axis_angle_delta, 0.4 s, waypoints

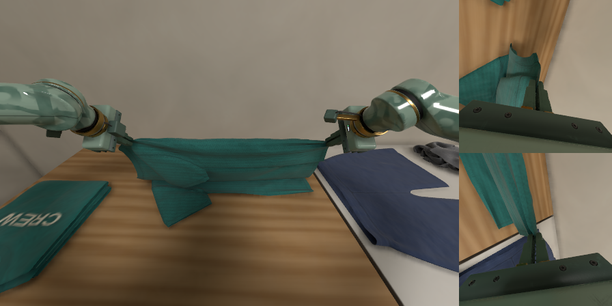R 631 -317 227, 66 1 -75, 75 0 66, 4. L 632 319 229, 67 -1 -75, 75 0 67, 4. Base. Head 0 34. Camera 206 0 475, 83 0 -56, 0 -100 0

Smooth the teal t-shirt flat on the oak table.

right position: 2.8 0.0 2.4; rotation: -0.16 0.99 0.04 2.0; gripper: 0.5
left position: 2.8 0.0 2.4; rotation: -0.10 0.99 -0.06 2.2; gripper: 0.0
base: -0.1 0.0 0.0
